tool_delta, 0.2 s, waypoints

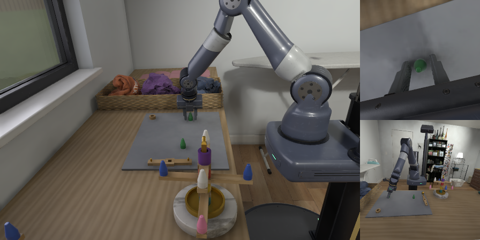R 23 499 1043, 2 94 34, 100 0 -5, 36. Camera 524, -2 44 90, 100 5 0

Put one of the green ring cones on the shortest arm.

R501500500500500500474
